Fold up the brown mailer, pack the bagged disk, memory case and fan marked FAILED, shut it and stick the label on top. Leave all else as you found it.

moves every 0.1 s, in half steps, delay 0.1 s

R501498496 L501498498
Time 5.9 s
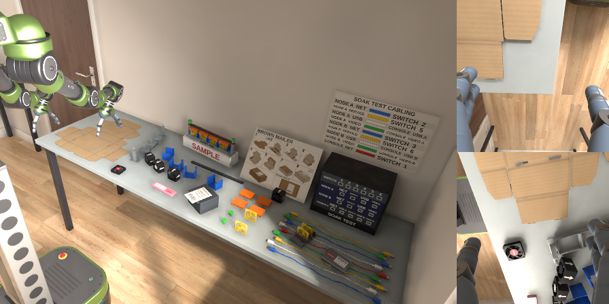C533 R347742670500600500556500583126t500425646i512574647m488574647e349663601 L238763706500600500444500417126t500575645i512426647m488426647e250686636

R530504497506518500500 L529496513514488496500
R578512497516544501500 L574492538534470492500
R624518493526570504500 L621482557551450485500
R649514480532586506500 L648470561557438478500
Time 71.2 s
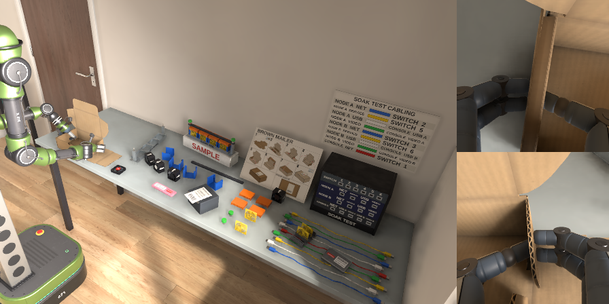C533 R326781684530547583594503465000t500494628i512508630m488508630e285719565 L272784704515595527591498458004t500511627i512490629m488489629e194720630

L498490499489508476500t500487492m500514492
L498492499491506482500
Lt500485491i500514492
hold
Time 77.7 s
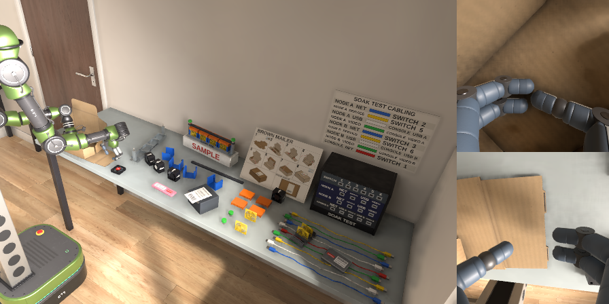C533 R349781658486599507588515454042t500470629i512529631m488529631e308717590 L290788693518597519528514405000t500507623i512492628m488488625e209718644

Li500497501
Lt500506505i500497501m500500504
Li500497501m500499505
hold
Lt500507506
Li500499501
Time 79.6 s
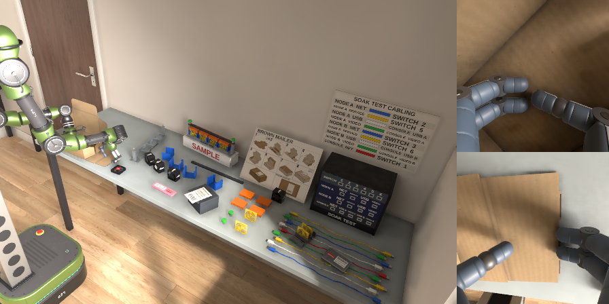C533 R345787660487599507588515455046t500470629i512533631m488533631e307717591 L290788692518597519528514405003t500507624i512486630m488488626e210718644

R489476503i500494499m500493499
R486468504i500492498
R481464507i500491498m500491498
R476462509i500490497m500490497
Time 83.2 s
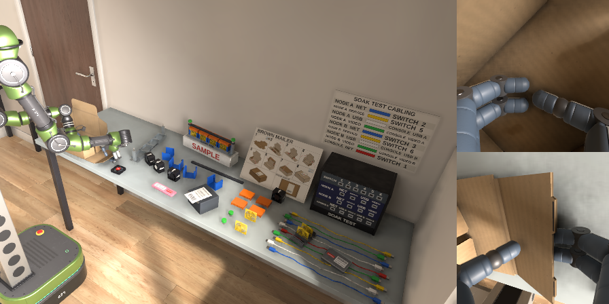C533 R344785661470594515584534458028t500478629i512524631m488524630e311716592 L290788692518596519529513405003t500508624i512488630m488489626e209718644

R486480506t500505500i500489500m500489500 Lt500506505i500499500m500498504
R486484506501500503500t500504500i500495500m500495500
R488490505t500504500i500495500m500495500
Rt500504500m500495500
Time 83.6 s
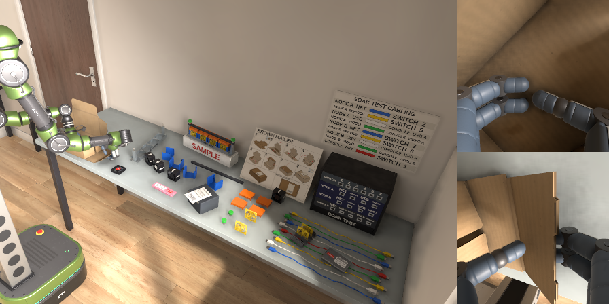C533 R342782662466592517583538458013t500484629i512515631m488515631e311716592 L290788692518596519529513405004t500508624i512487630m488489626e209718644

Rt500504501i500499500
R497498501t500504501m500495500
Rt500505500i500501500m500501500 Lt500505505i500501500
Rt500505500 Lm500499504
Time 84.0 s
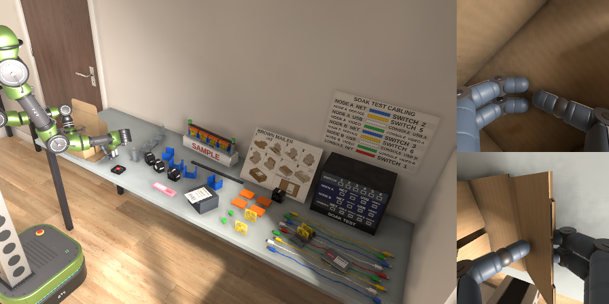C533 R342782662466592517583538458007t500488630i512513631m488511631e311716592 L290788692518596519529513405004t500508624i512487630m488489626e209718644

Rt500505500
Rt500501499i500497499m500496499
Rt500503497i500495498m500493498 Lt500506505i500499500m500498504
Rt500505495i500493497m500491496
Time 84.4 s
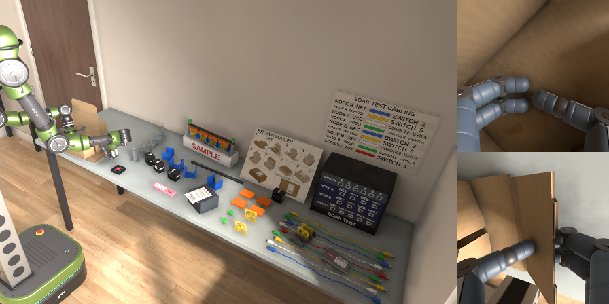C533 R342782662466592517583538458003t500493629i512513631m488512631e311716592 L290788692518596519529513405003t500508624i512488630m488488626e209718644

Rt500506495
R498498499499500497500t500506496i500495498m500494497
R496484501498500493500
R491466503497500489500 Li500501500
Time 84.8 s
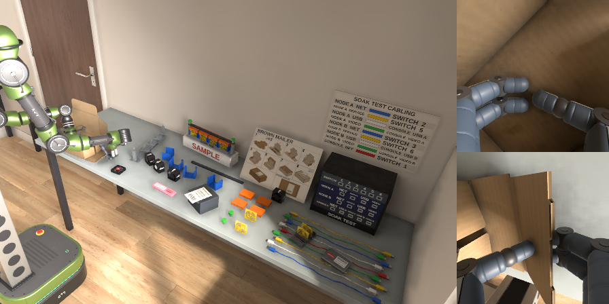C533 R342782662466593517583538458000t500493628i512510630m488510630e311716592 L290788692518596519529513405004t500508624i512487630m488489626e209718644

R479448508502500482500 Lt500505505m500499504
R466436515506500473500
R454432521512502468500
R441432528515502465500 Lt500506505m500498504
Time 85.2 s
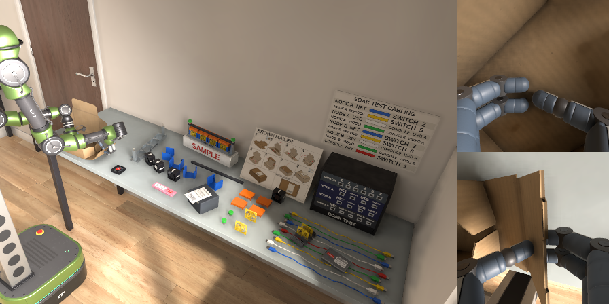C533 R338773664479596519587527459000t500493628i512510630m488509630e303718587 L290788692518596519529513405003t500508624i512487630m488489626e209718644

R432436531518504464500 Li500499500
R424442535518504464500
R419454537518506464500
R417466539517506466500
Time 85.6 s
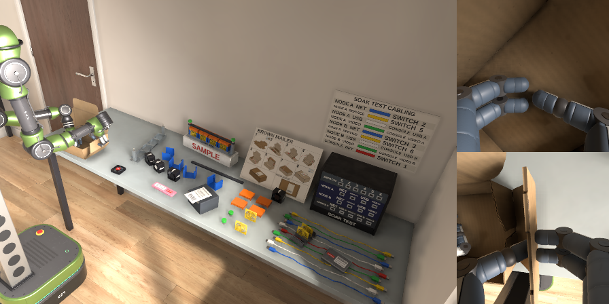C533 R330765669496596526590515459000t500493628i512510630m488509629e295719581 L290788692518596519528513405004t500508624i512487630m488488626e209718644

R414480540511506470500
R417492539506506475500t500505497i500497498m500495499
R437500528501506484500t500502499i500499499m500498500 Li500501500
R461504517t500499500i500501500m500499500
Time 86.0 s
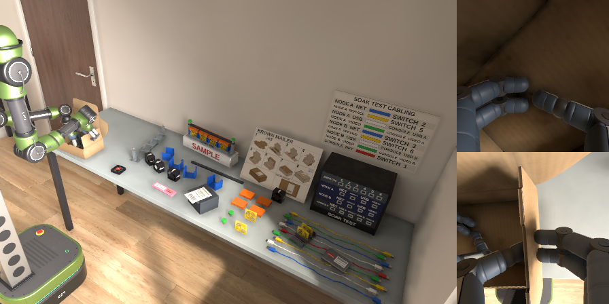C533 R317761675513594531590502456000t500493629i512510630m488511630e290720574 L290788692518596519529513405004t500508624i512487630m488488626e210718644

Rt500499499i500502500m500500499
Rt500498498i500504500m500500499
Rt500498498i500505500m500501499
Rt500491499i500508501m500505500 Li500499500
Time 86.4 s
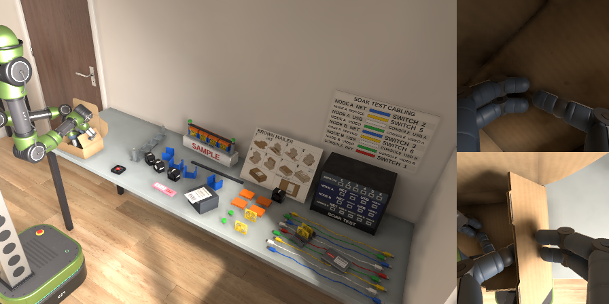C533 R314761677516594531589500455007t500489629i512512630m488515630e290720572 L290788692518596519529513405003t500508624i512487630m488488626e209718644

Rt500490500i500505501m500506500
Rt500493501i500504501m500506500
Rm500505500
R503498499t500498500i500504500m500506500
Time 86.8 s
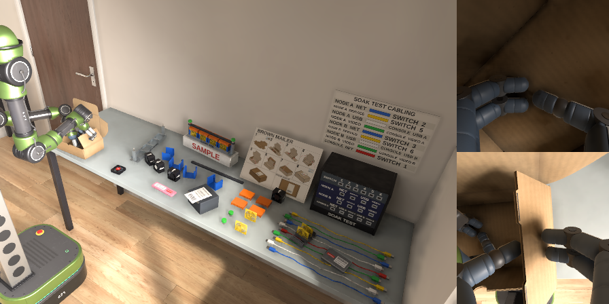C533 R314761677515594531589500455023t500480629i512518631m488522630e290720572 L290788692518596519529513405004t500508624i512487630m488489626e209718644

R513474492t500498500i500503500 Li500501500
R529448482m500499500 Lt500505505m500499504
R546434466i500501500m500496500
R561438452t500501500m500497500
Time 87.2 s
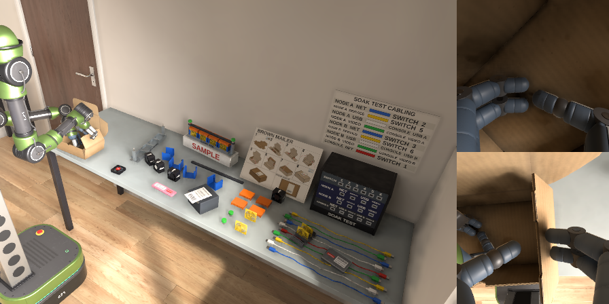C533 R317757675515594531589500455028t500478629i512522631m488525630e290720572 L290788692518596519529513405003t500508624i512487630m488489626e209718644

R586458447503504505500i500499500m500501500 Lt500506505m500498504
R610478449505508512500t500504498i500496498m500499499 Li500499500
R630494453509510519500t500507497i500494498m500496499
R639506458511508524500t500508496i500493497m500494498
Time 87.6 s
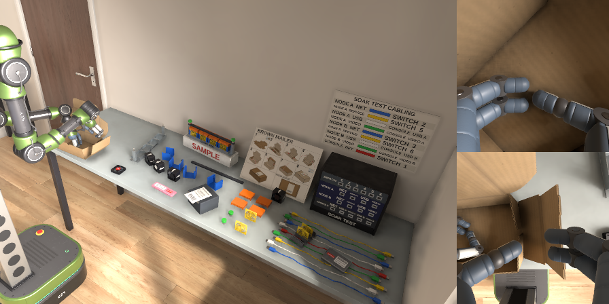C533 R333751667511594533588506453022t500482628i512519630m488522630e290720574 L290788692518596519529513405004t500508624i512487630m488489626e210718644

R640522462515504532500t500498502i500501501m500500501
R634538469515500538500t500495503m500500501
R598564482512492548500t500494503 Lt500505505i500501500
R556584497506486554500 Lm500499504
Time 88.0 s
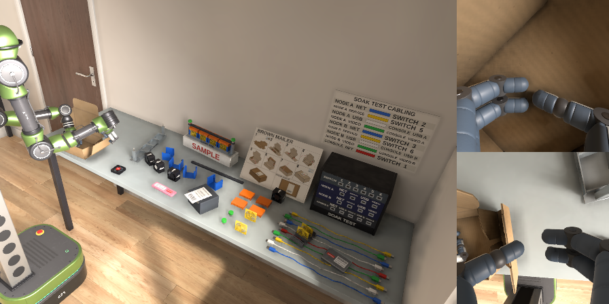C533 R353756662493591540584527454022t500480629i512519630m488521630e301719583 L290788692518596519529513405004t500508624i512487630m488489626e209718644

R520572504503486545500
R503544505
Lt500506505m500498504
Li500499500
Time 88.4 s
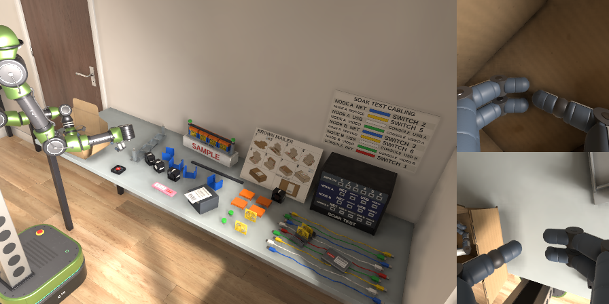C533 R355765662473588540580543459023t500479630i512519630m488520630e310717587 L290788692518597519528513405003t500508624i512487630m488489626e209718644

hold
hold
R474512521499498502500
R452522539501498504500
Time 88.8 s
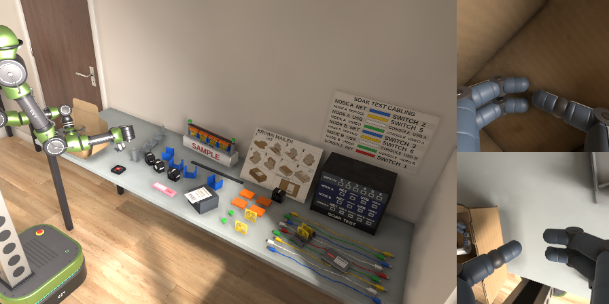C533 R354765663473588540580544459023t500479630i512519630m488520630e311717588 L290788692518596519528513405004t500508624i512487630m488488626e209718644

R435520547505498506500
R434508544510498507500 Li500501500
R429500540522496511500
R422498542532492518500
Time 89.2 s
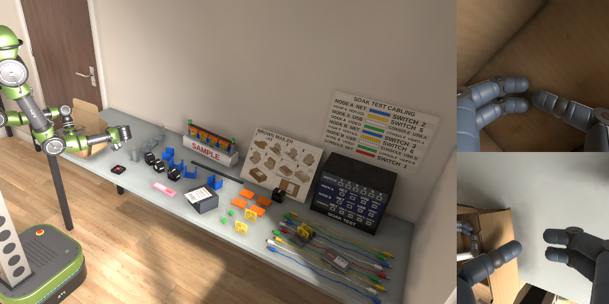C533 R346767669470586542579547461023t500479630i512519630m488520630e308717588 L290788692518596519529513405004t500508624i512487630m488489626e209718644

R414504546539490523500
R412506546539488523500
R413512538529486515500 Li500499500
R416516528519486506500
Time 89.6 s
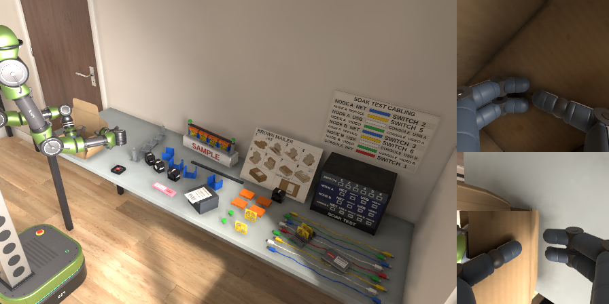C533 R333767676458572555575561476023t500479630i512519630m488520630e305718587 L290788692518596519529513405003t500508624i512487630m488488626e209718644

R426522523511490493500
R439526521506498481500
R457532518496508467500t500499500
R469542513483518459500
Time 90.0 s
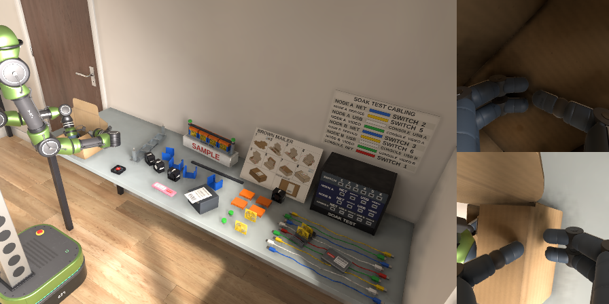C533 R322770681460571558579558483021t500481627i512519630m488520630e300719585 L290788692518596519528514405004t500508624i512487630m488488626e209718644

R479550508469524451500t500496502 Li500501500
R489550503460528446500t500499502
R492550498453528443500m500499500
R495548496451528443500t500502499i500498499m500498499
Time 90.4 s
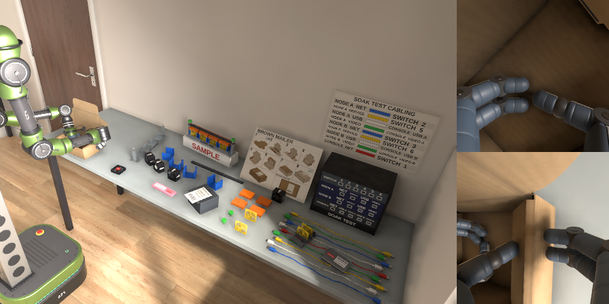C533 R319779681488588546588531464026t500477630i512520631m488521630e294720579 L290788692518596519529513405003t500508624i512487630m488489626e210718644

R497542497456526446500t500508496i500494498m500495498
R499536497463524451500t500513492i500491496m500491496 Li500499500
R501524498474518462500t500517489i500487494m500487494
R503516497483512474500i500487494m500487494
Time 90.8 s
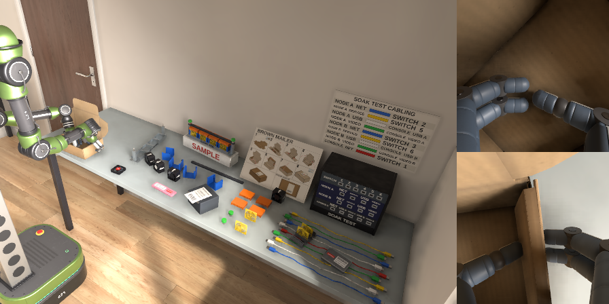C533 R320784681518595526586498449017t500483625i512517629m488519629e292720579 L290788692518596519529513405004t500508624i512487630m488489626e210718644

Rt500513494i500486494m500486494
R506512495
R504508495499498502500t500510497i500486494m500486494 Li500501500
R502504494502496507500t500509498m500486495 Lt500505505m500499504
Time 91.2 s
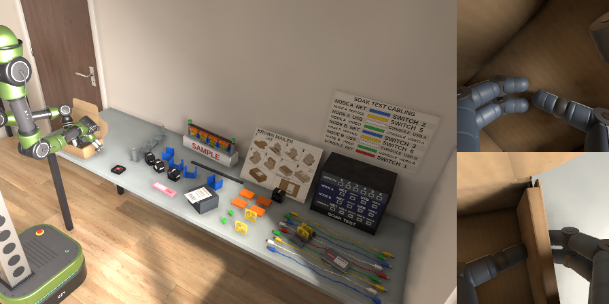C533 R321784680524595522585491447008t500489622i512514627m488515628e292720579 L290788692518596519529513405004t500508624i512487630m488488626e210718644

R502500494505494512500
R499498496509494518500t500508498i500488495m500488495
R499494496512492521500t500508497i500488495m500488495 Lt500506505m500498504
R499492496514492523500t500510496i500488495m500488495 Li500499500
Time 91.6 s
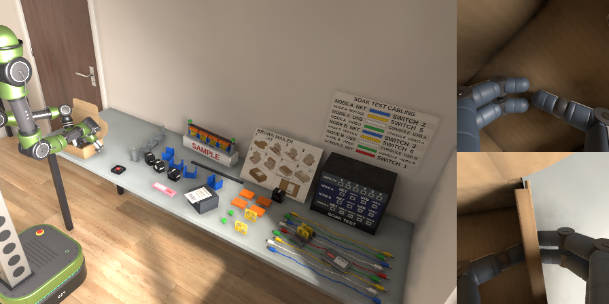C533 R321784680516595526587499450004t500490625i512511628m488512628e292720579 L290788692518596519528513405003t500508624i512487630m488488626e209718644

R499492496513490525500t500511495i500487494m500487494
R499492496513492525500t500512493i500487493m500487493
Rt500513492i500486492m500486492
hold
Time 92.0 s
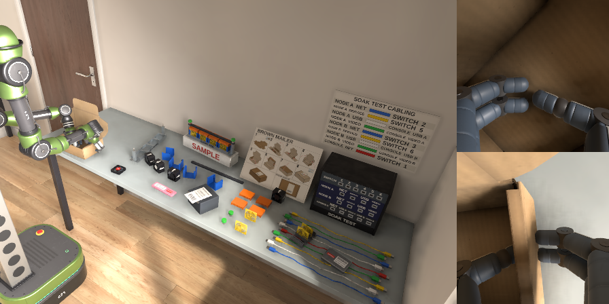C533 R321783680505595532588511454005t500489627i512510629m488511629e293720579 L290788692518597519529513405004t500508624i512487630m488489626e209718644

Rt500515491 Lt500505505i500501500m500499504
hold
hold
R499494497526494504500t500512492i500488493m500488493
R499492496548488507500t500508496i500492496m500492496 Lm500498504
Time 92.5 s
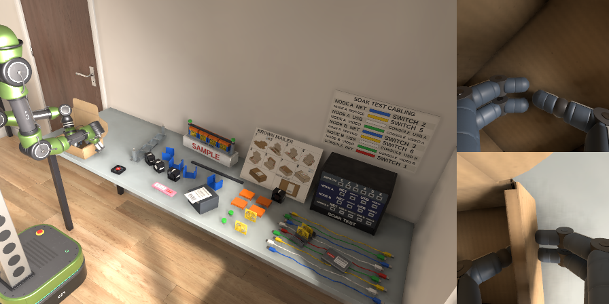C533 R321783679503594533588513455005t500489628i512510630m488511630e293720579 L290788692518596519528513405003t500508624i512487630m488489626e209718644

R500490494568482509500t500503499i500497499m500497499 Lt500506505
R500488494575480507500t500500499i500500499m500501500 Li500499500
R498488493576478505500i500500499
R497490495570476503500
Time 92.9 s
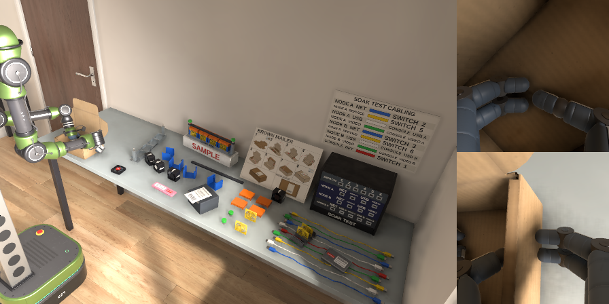C533 R321782679495579561591529470008t500486630i512512631m488512630e290720574 L290788692518596519528513405004t500508624i512487630m488489626e209718644

R499496496558480502500m500499500
R501504498544486499500
R501510498528492498500t500503498 Lt500505505i500501500
R499514497t500504497i500497499 Lm500499504
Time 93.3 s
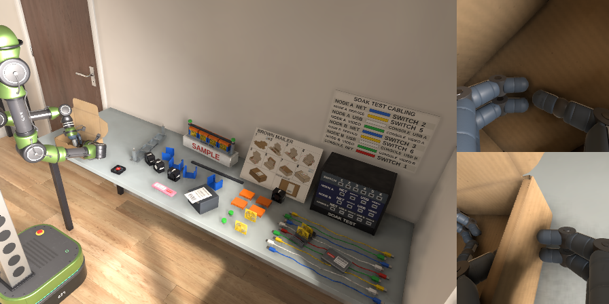C533 R321781679488557581593536489012t500485630i512513630m488514630e290720575 L290788692518596519529513405004t500508624i512487630m488489626e209718644

R499516497t500503498i500498499m500499500
Rt500506497i500496498m500497499
Rt500509495i500494497m500495498 Lm500498504
R499516496506496500500t500511494i500493497m500493498 Lt500506505i500499500
